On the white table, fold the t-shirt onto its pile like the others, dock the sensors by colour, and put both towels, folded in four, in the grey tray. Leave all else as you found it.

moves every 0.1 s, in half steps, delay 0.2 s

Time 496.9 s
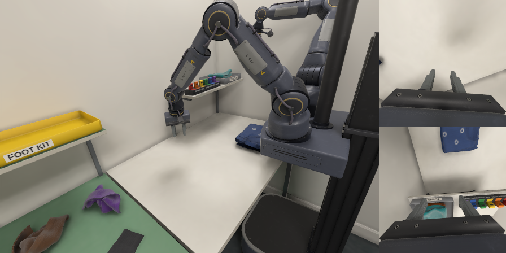C524 R590517535477595520434500425079e677464497 L481590440496597526401500485038e527478392

hold
hold
hold
hold
hold
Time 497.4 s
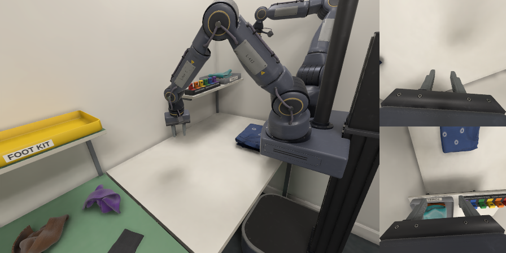C524 R590517535477595520433500425079e677464497 L481590440496597526401500485038e527478392

hold
hold
hold
hold
hold
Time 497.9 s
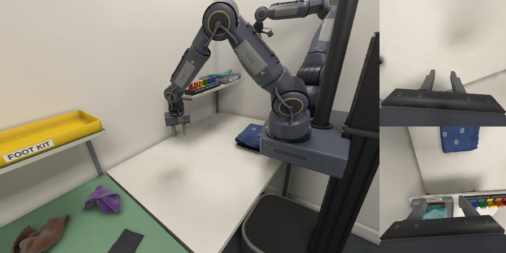C524 R590517535477595520433500425079e677464497 L481590440496597526401500485038e527478392

done
